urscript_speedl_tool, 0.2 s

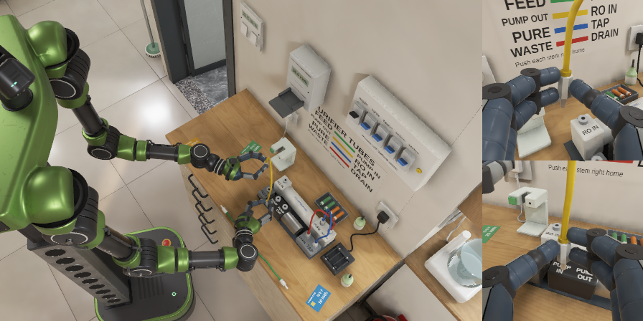R 70 1507 659, 59 19 79, 81 -13 -58, 7, tips 0 -11 144, 12 12 146, -12 13 146. L 61 1449 796, 98 -1 20, 20 20 -96, 8, tips 0 15 144, 12 -10 145, -12 -10 146. Base. Camera 2511, -1 87 49, 100 1 0

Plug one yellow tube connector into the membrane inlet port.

speedl(in_tool([-0.010, 0.055, 0.003, -0.33, 0.05, 0.14]), a=5) # right
rq_move(255) # right
set_thumb([0.000, 0.000, 0.000]) # right
set_index([0.000, 0.000, 0.000]) # right
set_middle([0.000, 0.000, 0.000]) # right
speedl(in_tool([-0.143, 0.081, 0.104, -0.04, -0.01, -0.43]), a=5) # left
rq_move(255) # left
set_thumb([0.000, 0.000, 0.000]) # left
set_index([0.000, 0.000, 0.000]) # left
set_middle([0.000, 0.000, 0.000]) # left
set_base([0.000, 0.000, 0.00])
